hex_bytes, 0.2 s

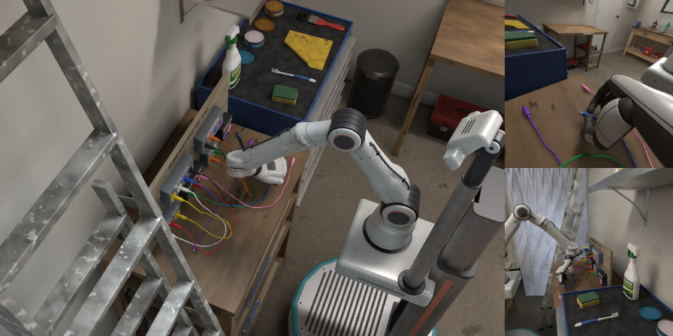R 149 1717 1326, -7 91 42, 99 0 17, 0, tips 25 52 153, 26 78 155, 9 64 90, -14 60 80, -31 59 72. Base. Camera 1737, 4 79 61, 100 -5 0

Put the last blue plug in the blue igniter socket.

86980458A800800800FFE8078018027F480680C800800800800800800800800800800800800
